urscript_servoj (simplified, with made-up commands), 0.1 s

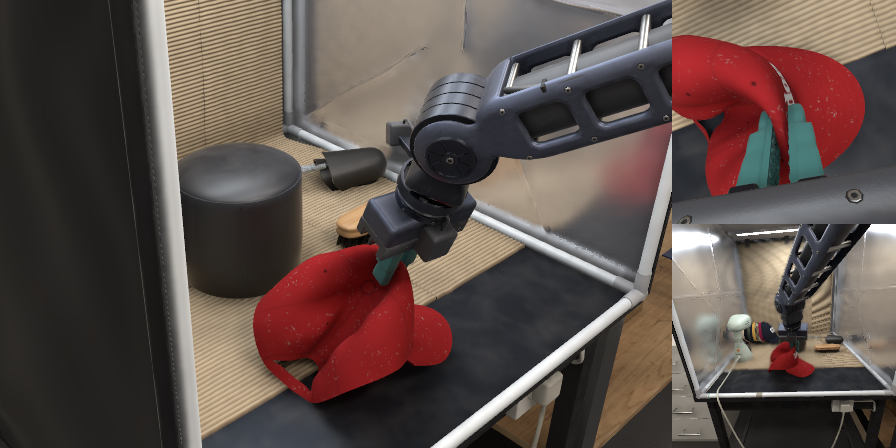R joints -109 -58 -116 106 -79 40 -140, 844 -418 117, 39 -6 -92, -17 -99 0, 8. Camera 330 179 646, 61 -60 -51, -70 -72 2
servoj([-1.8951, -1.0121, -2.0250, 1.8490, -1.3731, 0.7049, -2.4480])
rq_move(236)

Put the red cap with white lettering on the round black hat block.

servoj([-1.8719, -0.9614, -1.9530, 1.8226, -1.2795, 0.7662, -2.5073])
rq_move(244)
